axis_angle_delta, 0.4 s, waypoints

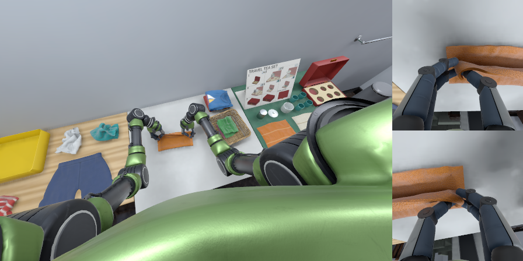R 470 -73 822, -28 -1 -96, -18 -98 6, 0, tips 0 -6 145, 12 5 146, -12 7 147. L 512 133 824, -21 0 -98, -11 -99 2, 0, tips 0 6 146, 12 -7 147, -12 -5 146. Base. Camera 94 -16 1682, 42 -12 -90, -27 -96 0

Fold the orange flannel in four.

right position: 0.3 -0.5 -0.3; rotation: -0.04 0.18 -0.98 0.1; gripper: 2.9; thumb: 0.0 -1.9 0.1; index: 0.0 1.8 0.0; middle: 0.0 1.6 -0.1
left position: 0.3 0.5 -0.4; rotation: 0.15 0.28 0.95 0.2; gripper: 2.8; thumb: 0.0 1.9 -0.1; index: 0.0 -1.5 -0.1; middle: 0.0 -1.7 0.0
base: 0.0 -0.1 0.0
